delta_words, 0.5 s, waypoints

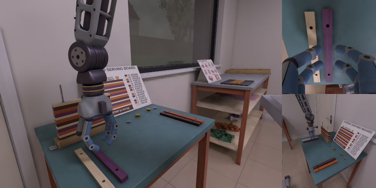R -136 233 381, 1 100 0, 72 0 69, 25, tips 19 -21 147, 18 21 146, -18 20 146, -18 -21 146. Base. Camera 1132, -1 23 97, 100 4 0

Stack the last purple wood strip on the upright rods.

R right 24 down 42 near 26 open 1t500500500i500500500m500500500r500500500 B500500500
